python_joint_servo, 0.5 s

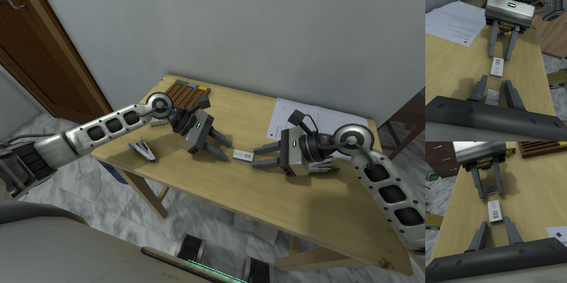R joints 27 29 -38 106 -103 74 -48, 392 -18 17, -3 76 -65, 100 3 0, 36. L joints 27 46 -43 108 -86 59 -56, 389 73 18, 2 -82 -57, -100 -3 0, 38. Torso joints 305. Base. Head 18 52. Camera 111 22 421, 58 18 -79, 30 -95 0
right.servo_j([0.470, 0.509, -0.659, 1.851, -1.791, 1.288, -0.846])
right.gripper.move(0.036)
left.servo_j([0.469, 0.801, -0.743, 1.891, -1.494, 1.034, -0.978])
left.gripper.move(0.038)
torso.move(0.305)
base.move(0.000, 0.000, 0.000)
head.move(0.306, 0.913)

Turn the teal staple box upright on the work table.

right.servo_j([0.490, 0.460, -0.697, 1.839, -1.835, 1.277, -0.809])
